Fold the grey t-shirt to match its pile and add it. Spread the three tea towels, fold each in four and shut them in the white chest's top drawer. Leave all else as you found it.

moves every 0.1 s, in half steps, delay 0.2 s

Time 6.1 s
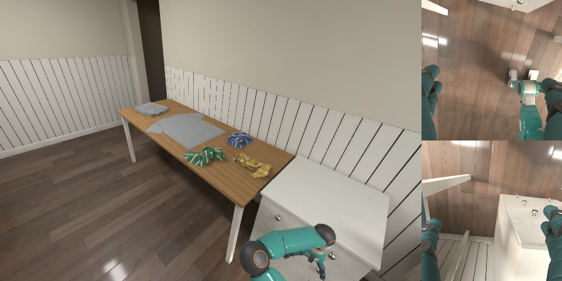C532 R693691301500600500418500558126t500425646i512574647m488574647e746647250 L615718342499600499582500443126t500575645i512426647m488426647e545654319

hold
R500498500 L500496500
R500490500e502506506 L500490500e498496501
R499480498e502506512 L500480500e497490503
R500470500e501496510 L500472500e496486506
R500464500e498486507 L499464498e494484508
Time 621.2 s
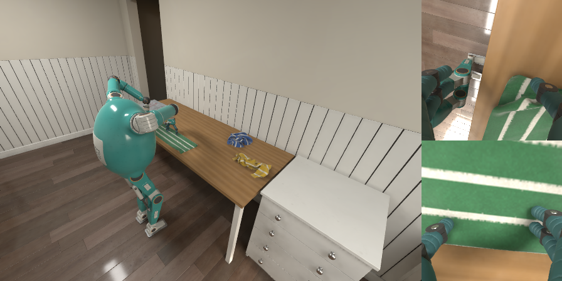C532 R414717625500600500417500556100t500441646i512558647m488558647e434631557 L349705635489598483555521581101t500559646i512442647m488442647e297603633

R500506500
R500508498i500500499m500501499
hold
R498504500498500498500
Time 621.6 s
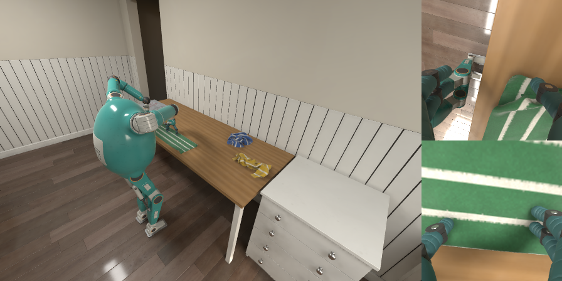C532 R414717625500600501417499556100t500441646i512559647m488558647e434632557 L349705635489598483555521581101t500559646i512442647m488442647e297603633

R498504500t500499500
hold
hold
Ri500500501 L500506500
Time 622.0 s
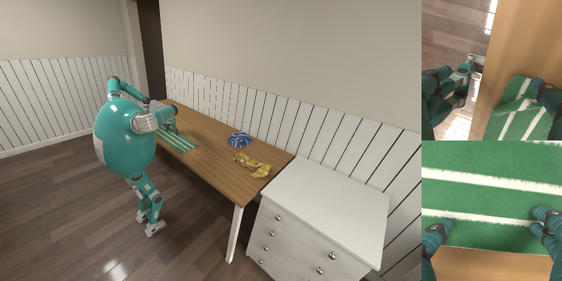C532 R414717625500600501417500556101t500440646i512558646m488558646e434632557 L349705635488598483555521581101t500559646i512442647m488442647e297603633

Rm500501501 L500512498
L502516496
Rt500500499 L506520496
R500506498 L508520493
L508518493
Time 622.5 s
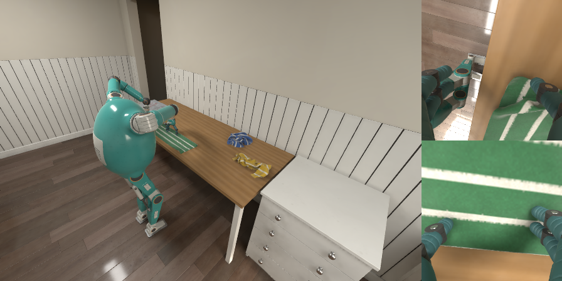C532 R414717625500600501417500556101t500440646i512558647m488558647e434632557 L349708634489598483555521581101t500559646i512442647m488442647e298605634

L508514493500502500500
Rt500500501 L508510493
L512506493
L514504493
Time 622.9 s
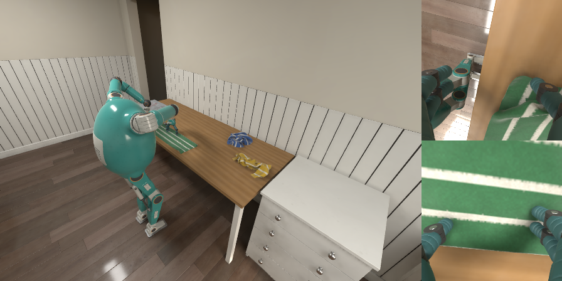C532 R414717625500600501417499556101t500440645i512559647m488559647e435632557 L351711633488598483555521581101t500559646i512442647m488442647e300606636

L517504493
L520502494
Rm500500499 L522502496e525498508
Rt500500499 L524502496
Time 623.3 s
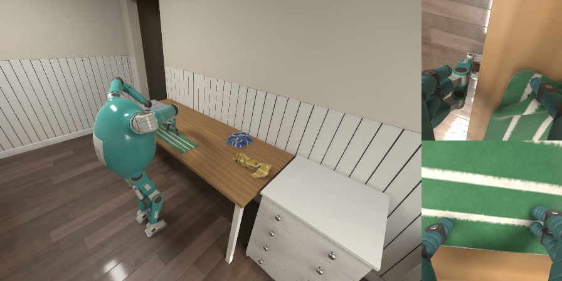C532 R414717625500600501417499556101t500441646i512559647m488559647e434632557 L354713631488598483555521581101t500559646i512442647m488442647e304607637

L524500496
L520500498
R498504500i500499500 L516500499
L514500499
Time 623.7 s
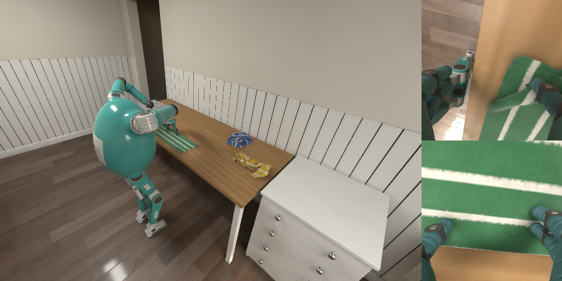C532 R414717625500600501417499556101t500441645i512559647m488559646e435632557 L359713630488598483555521581101t500559646i512442647m488442647e309607639

hold
R500506498t500500501m500500501
hold
hold
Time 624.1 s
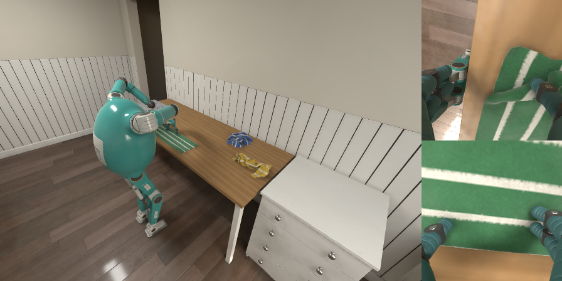C532 R414717625500600501417499556101t500440645i512558646m488558646e434632557 L361713630488598483555521581101t500559646i512442647m488442647e310607639

L502502498
L504504496
Ri500500501 L504504496500498500500
L504504496
hold
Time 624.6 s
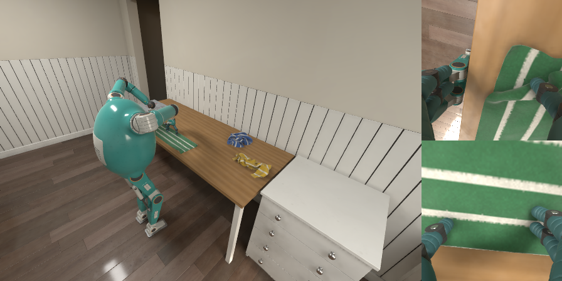C532 R414717625500600501417499556101t500441646i512558646m488558647e434632557 L362713629488598483555521581101t500559646i512442647m488442647e311608639

Rt500499499
hold
hold
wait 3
L500502502
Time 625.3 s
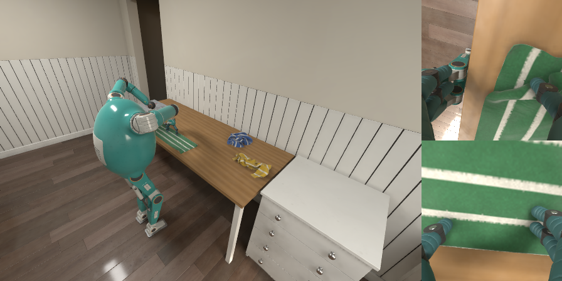C532 R414717625500600501417499556102t500440645i512558647m488558647e435632557 L362713628488598483555521581101t500559646i512442647m488442647e311608640

R500504498t500501501 L500504502
L500504500
R500506500
hold
Ri500500499 L500502500
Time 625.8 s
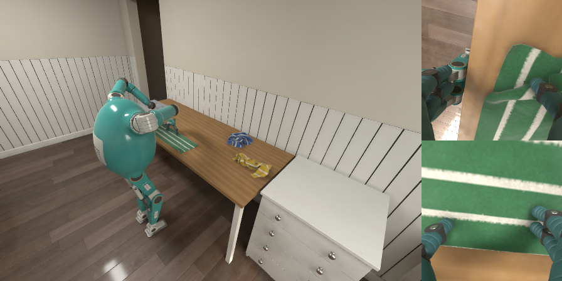C532 R414717625500600501417499556101t500441646i512559647m488559647e435632557 L362714629489598483555520581101t500559646i512442647m488442647e311608640

L500504500
hold
hold
Ri500500501
Rt500500499
Ri500499501
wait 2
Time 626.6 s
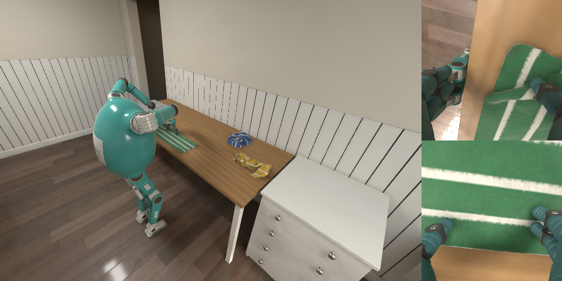C532 R414717625500600501417499556101t500441645i512559647m488559647e434632557 L362714628489598483555520581101t500560646i512442647m488442647e311608640

Rt500500501 L498502500
L494502500
L490502499
Rm500499500 L488502499
L486504499
L484502497
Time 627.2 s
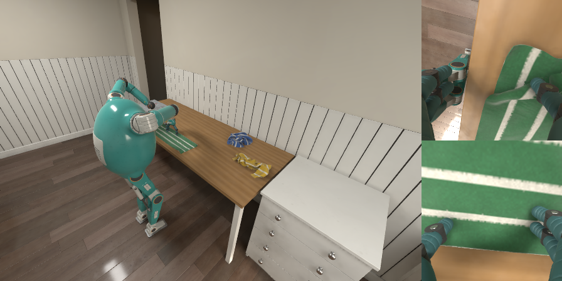C532 R414717625500600501417499556101t500441646i512559647m488559647e435632557 L361714628489598483555520581101t500560645i512442647m488442647e310608639

L482502497t500499500
Rt500500499 L482504497
L484502497
L482502497
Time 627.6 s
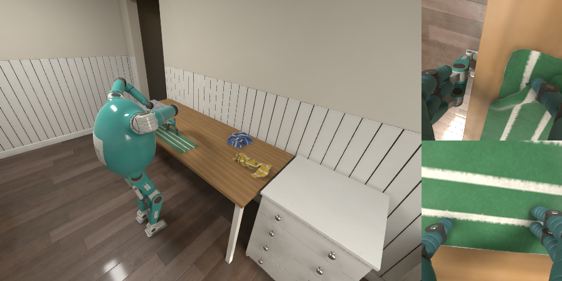C532 R414717625500600501417499556101t500440646i512559647m488559647e434632557 L357714628489598483555520581102t500561645i512442647m488442647e307608638

L482502497
L484502499
Rt500500501 L484502499
Ri500499500 L482502499t500498501
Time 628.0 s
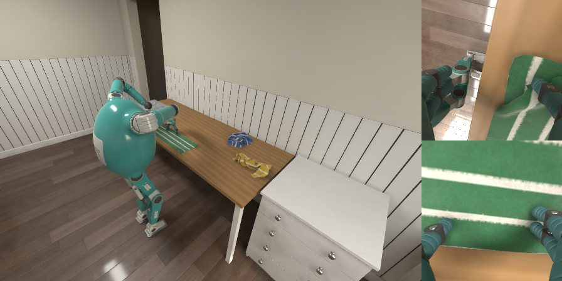C532 R414717625500600501417499556101t500441645i512559647m488559646e434632557 L354714627489598483555520581102t500561645i512442647m488442647e304607637

L484502497t500497501
L486502497
R500506498 L488504499
L490504499
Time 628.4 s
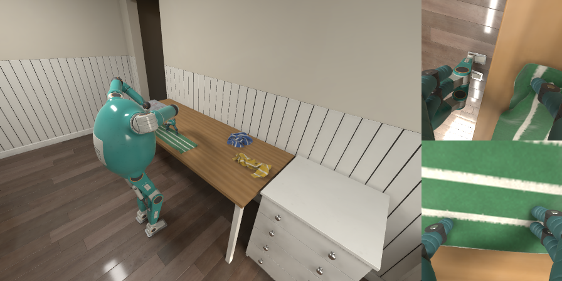C532 R414717625500600501417499556101t500441646i512558646m488558646e434632557 L350714627489598483555520581102t500561645i512442647m488442647e301607636

L492502499t500497500
hold
Rt500499499
Lt500499500
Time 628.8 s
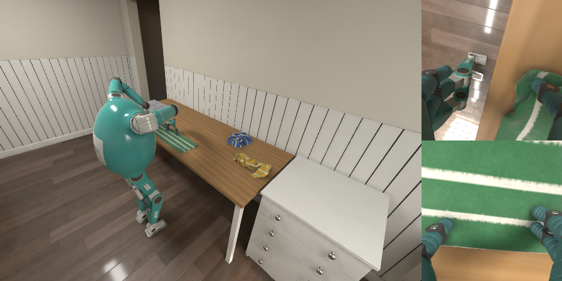C532 R414717625500600501417499556101t500441646i512559646m488559646e434632557 L349714626489598483555520581101t500560645i512442647m488442647e300607635

Lt500501500
Ri500499501 Lt500502500
L500498500
Rt500500501 L498494500
L498488500
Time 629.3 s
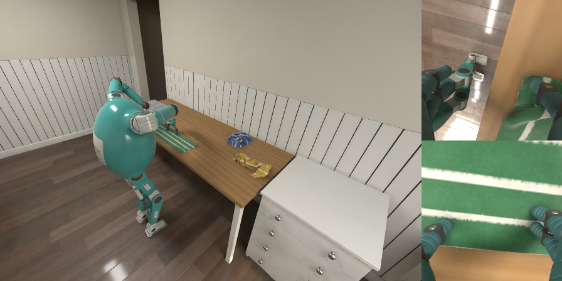C532 R414717625500600501417499556102t500440645i512559646m488559646e435632557 L349714626489598483555521581100t500559645i512442647m488442647e300607635

L500482500
L500480500498502502500
L500482502
Rt500501500 L499486508500500500500
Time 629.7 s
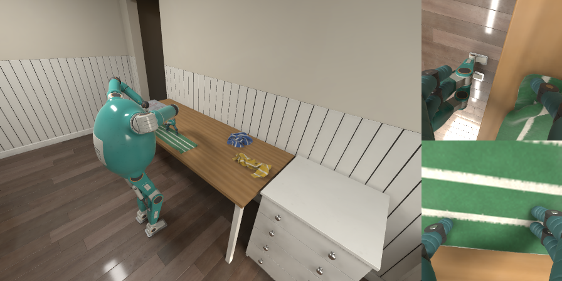C532 R414717625500600501417499556101t500440646i512558647m488558646e435632557 L348711626488598483555521581101t500560645i512442647m488442647e298605634

L499488512
L501490516
Rt500500499 L504492522
Rm500499501 L504492526
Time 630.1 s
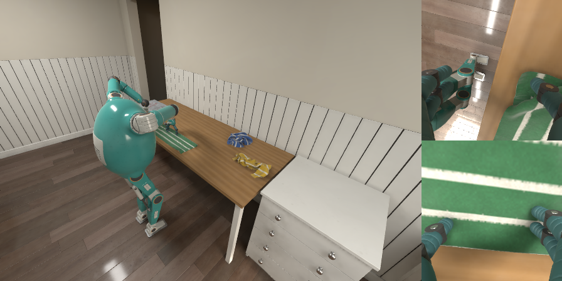C532 R414717625500600501417499556101t500440646i512559647m488559646e435632557 L348708627488598483555521581101t500560645i512442647m488442647e297604634

L504494530
Ri500499500 L502496528
L502500522
L501500514
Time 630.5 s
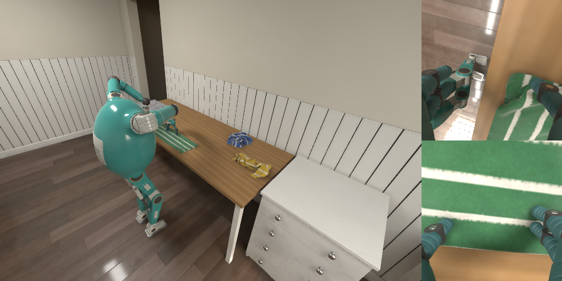C532 R414717625500600501417499556101t500441645i512559647m488559647e435632557 L349706634488598482555521581101t500560645i512442647m488442647e297604634

hold
Rm500499500
hold
hold
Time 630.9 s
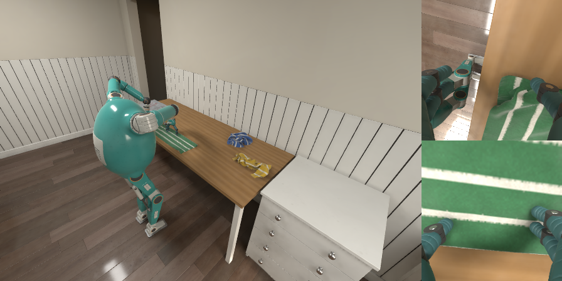C532 R414717625500600501417499556101t500440645i512558646m488558647e435632557 L349706636488598483555521581101t500560645i512442647m488442647e297604634

hold
hold
L502498502
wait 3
L500504494
L499506488
Rt500500501 L499510482
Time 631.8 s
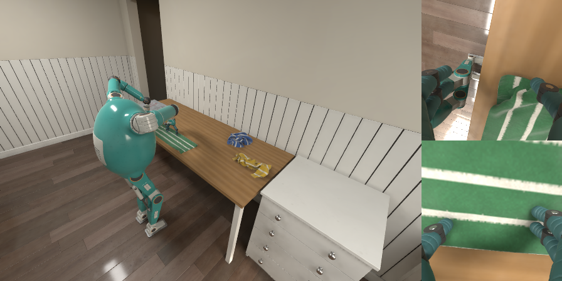C532 R414717625500600501417499556101t500440645i512558646m488558647e435632557 L349706636488598483555521581101t500560645i512442647m488442647e297604634

L500512478
L502512478
L506512479
Ri500499501 L509514481
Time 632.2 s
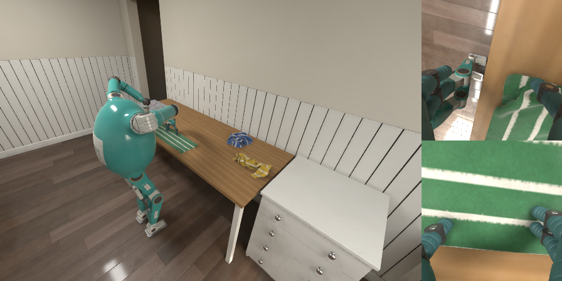C532 R414717625500600501417499556101t500440646i512558646m488558647e435632557 L349708632488598483555521581101t500560645i512442647m488442647e298605634

L511512483
L515512485
L519510485
L519510487
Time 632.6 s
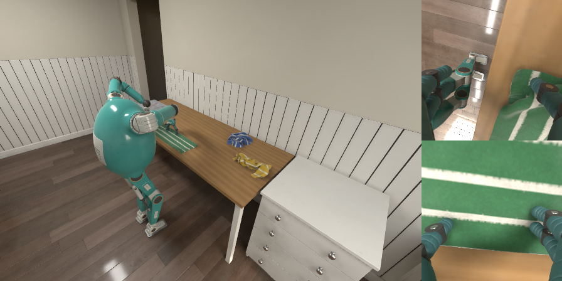C532 R414717625500600501417499556101t500440646i512558647m488558647e435632557 L351710628488598483555521581101t500560645i512442647m488442647e301606636

L517512491
Rt500500499 L512512497e519502507
L504510500e510498503
Ri500499500
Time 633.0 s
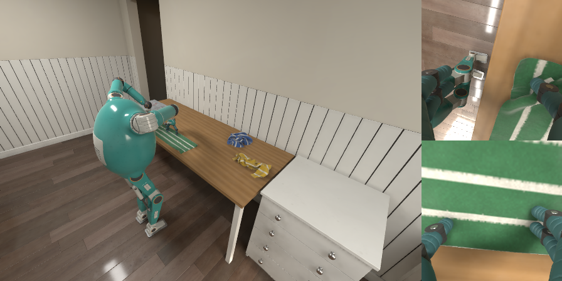C532 R414717625500600501417499556101t500440646i512559647m488559647e434632557 L355713625488598483555521581101t500560645i512442647m488442647e305608638

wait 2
L500502500
hold
L500504500
hold
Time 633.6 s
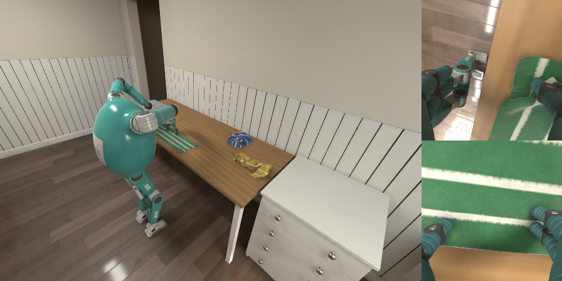C532 R414717625500600501417499556101t500440645i512558647m488558647e434632557 L355714625488598483555521581101t500560645i512442647m488442647e306607638

hold
L500504500
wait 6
L498504502
Rt500500501 L496504502
L492504503
L490504503
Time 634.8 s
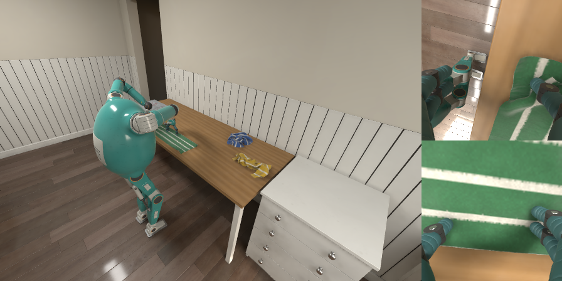C532 R414717625500600501417499556101t500440645i512559647m488559647e434632557 L355714625489598483555520581101t500559645i512442647m488442647e305608638

L488504503
L486504505
L486504505
L486504505
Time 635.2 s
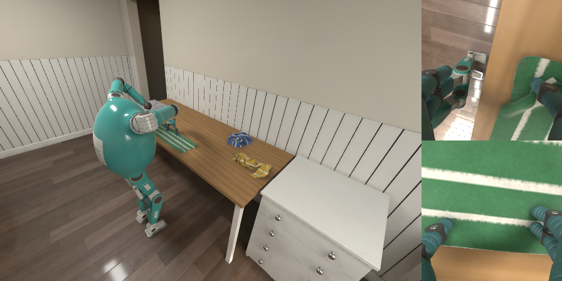C532 R414717625500600501417499556101t500441646i512559646m488559647e434632557 L354714626489598483555520581101t500560645i512442647m488442647e303607637

L484504505t500499501
L484504505
L484506505
L484506505
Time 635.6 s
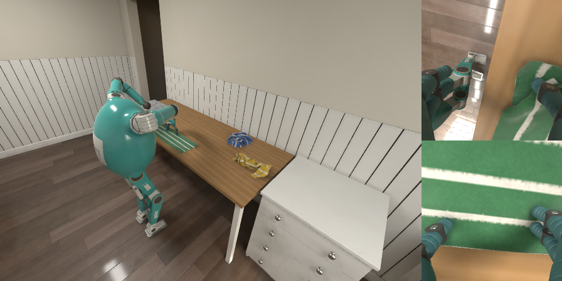C532 R414717625500600501417499556101t500441646i512559646m488559647e434632557 L351714627489598483555520581102t500561645i512442647m488442647e301607636

L484504505
Rt500500499 L486504505t500497500
L488506505
L488504503
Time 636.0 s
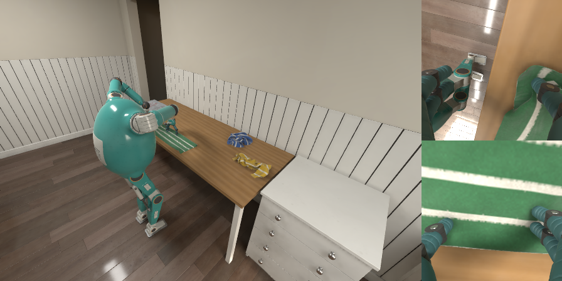C532 R414717625500600501417499556101t500441646i512559646m488559647e434632557 L349714628489598484556520581102t500561646i512442647m488442647e300607635

hold
Rt500499501 L494504500
hold
Lt500498501
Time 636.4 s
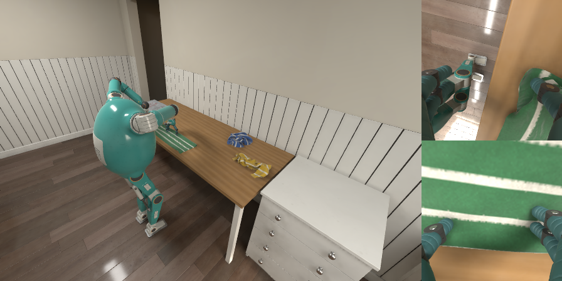C532 R414717625500600501417499556101t500441645i512559646m488559647e434632557 L348714628489598483556520581101t500560645i512442647m488442647e298607635

hold
Ri500498501
R500500498t500503500i500497500m500497500 L496498502t500497500i500502500m500501500
R500488498t500508501i500493501m500493501 L496486504t500493501i500505501m500505501
R502472498t500514501i500489501m500489501 L500470504t500495500i500504500m500504500
R504458496t500514500i500489501m500489501 L502460506t500499500i500502500m500501500
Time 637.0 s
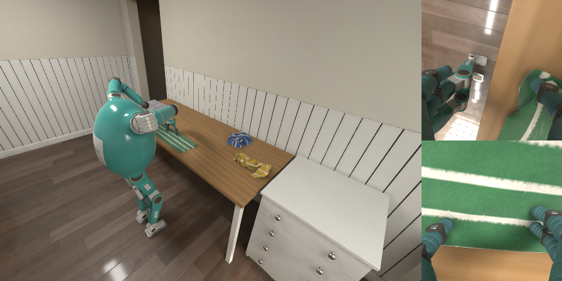C532 R414716625500600500417500556096t500443646i512556647m488556647e435631557 L347713629488598483555521581097t500557646i512443647m488443647e298606634

R505458492t500508499i500493500m500494500 L502460506500502500500t500497500i500504500m500503500
R507464491500504500500t500493499i500502499m500502499 L507468508502506498500t500499500i500503500m500503500
R509472489498508500500t500494499i500500499m500499499 L509474507502508498500t500498500i500504500
R511474487498508500500t500495499i500503499m500503499 L509476507502510498500i500499500m500499500
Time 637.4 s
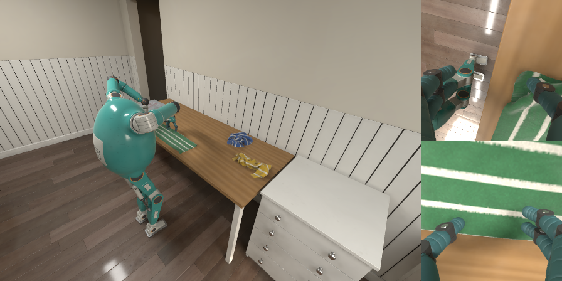C532 R415708624501600500417501556074t500455646i512547647m488547647e438626557 L348705630489598483556520580090t500554646i512447647m488446647e295604633

R513474483500508502500t500501500i500499500m500499500 L510476505504510496500t500497500i500503500m500502500
R516474479500508502500t500501500i500501500m500501500 L512478505504510496500t500499500
R518474475500508500500t500504500i500498500m500498500e533464487 L515480507504510498500t500497500i500504500m500504500
R518476473498508500500t500507500i500495500m500495500e531464486 L517480507502510498500t500497500i500503500m500504500
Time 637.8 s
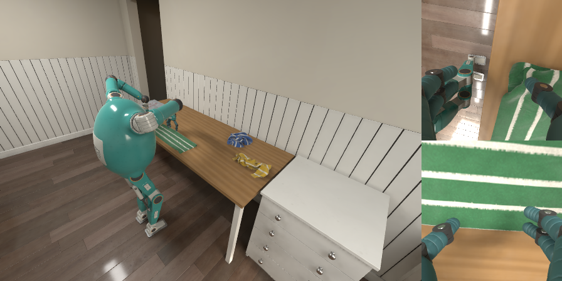C532 R418702620500600500422500562081t500450646i512549647m488548647e446619554 L350699631490599487563516576085t500552646i512450647m488448647e293602631

R520478470498508500500t500501500i500499500m500499500 L519482507502510496500i500504500m500504500
R524480468500510500500t500505500i500495500m500495500 L521482506504510496500t500497500m500504500
R527480464500510500500t500497500i500499500m500499500 L523484506504510498500i500503500m500504500
R527480460498508500500t500502500i500496500m500496500 L525486506504510498500t500497500m500504500
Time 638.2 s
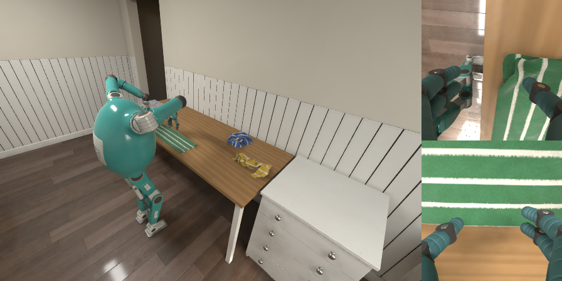C532 R423697614501600500426501567074t500454646i512546647m488545647e453611550 L354695633492599490569513571078t500549646i512454647m488453647e294601631

R529482458498508500500t500502500i500498500m500498500 L525486506504510496500i500503500m500504500
R531484456500508500500t500505500i500496500m500496500e540470467 L527486506504510496500t500497500
R532486451500508500500t500502500m500498500e539468465 L529488506504510496500t500497500i500504500m500503500
R534486449498508500500t500503500i500497500m500497500e539472461 L531490506504510496500
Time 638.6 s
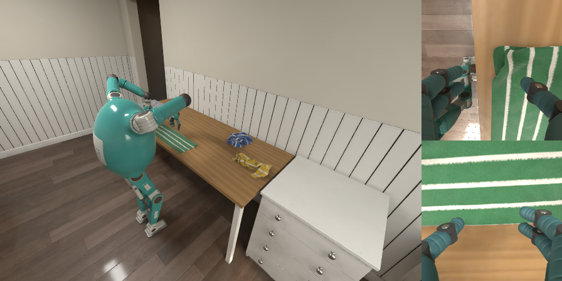C532 R428693606501600500430501571070t500456646i512543647m488543647e460607545 L359692634494600493574510567073t500546646i512456647m488457647e296600632

R538488445498508500500t500507499i500494499m500494499e541476457 L533492506504510498500t500496500i500504500m500504500
R540488445500508500500t500502500i500498500m500498500e541476453 L535492505504510498500t500496500
R542492441498508500500t500506500i500495500m500495500e540480449 L537494505502512496500t500497499i500503499
R541492437498508500500t500500501i500500501m500500501e540480445 L538494505502510496500t500497500i500502500m500502500
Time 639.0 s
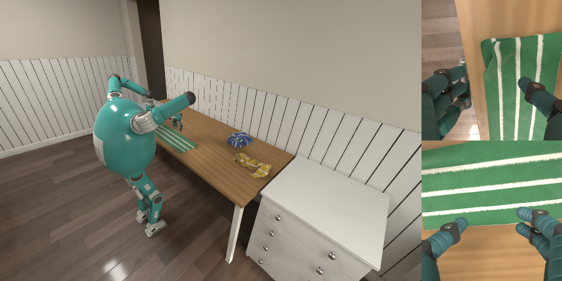C532 R437690593501600500435501576059t500462645i512537646m488538646e471599534 L367690636496600496580506560064t500542646i512460647m488460647e301600635

R541494439500508500500t500502500i500498500m500498500e536482445 L536496503504510496500t500498500i500502500m500502500
R538498443498508500500t500499500i500499500 L534498503504508498500t500493499i500505500m500506499
R532496451498506500500t500501500i500499500 L530498504504506498500t500498500i500501500m500501500
R525500462498504500500 L522500502502506498500t500494499i500505499m500505499e520494504
